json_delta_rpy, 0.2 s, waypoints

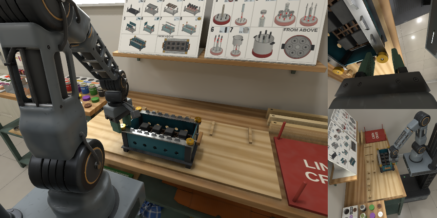R 344 70 146, 1 0 -100, -98 19 -1, 44. Base. Camera -120 -298 560, 79 32 -52, 36 -93 -3

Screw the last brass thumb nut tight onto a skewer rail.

{"arm": {"position": {"x": 0.0, "y": 0.1, "z": 0.9}, "rotation": {"roll": 0.0, "pitch": 0.0, "yaw": -0.1}}}
